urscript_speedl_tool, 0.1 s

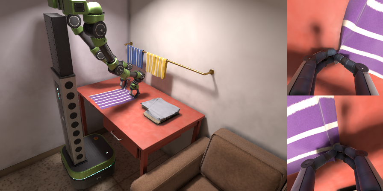R -51 954 1743, 7 100 3, 90 -7 42, 0, tips 0 -5 139, 12 6 142, -12 7 142. L -180 952 1943, 0 100 0, -61 0 -79, 0, tips 0 6 141, 12 -7 144, -12 -8 144. Base. Camera 1747, 2 47 88, 100 -4 0

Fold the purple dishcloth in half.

speedl(in_tool([0.000, -0.009, 0.002, -0.04, 0.00, 0.01]), a=5) # right
rq_move(255) # right
set_thumb([0.000, 0.015, -0.005]) # right
set_index([0.000, -0.013, -0.002]) # right
set_middle([0.000, -0.013, 0.002]) # right
speedl(in_tool([0.000, 0.000, 0.000, 0.00, 0.00, 0.00]), a=5) # left
rq_move(255) # left
set_thumb([0.000, 0.000, 0.000]) # left
set_index([0.000, 0.000, 0.000]) # left
set_middle([0.000, 0.000, 0.000]) # left
set_base([0.000, 0.000, 0.00])
